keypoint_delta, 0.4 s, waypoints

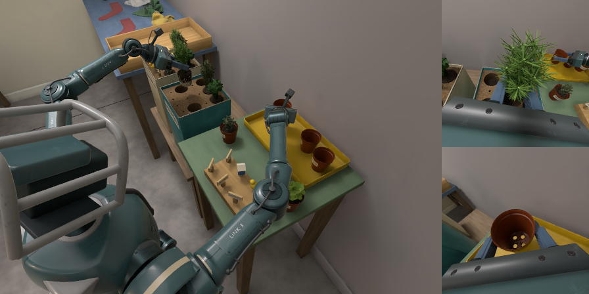R 213 671 777, 25 50 83, 95 1 -30, 66. L -174 539 921, 80 53 27, 32 -1 -95, 32. Base. Camera 770, -4 75 66, 100 5 0

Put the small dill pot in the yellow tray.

R500500500505501498494501501 L526528566495500533485500519 B500500500
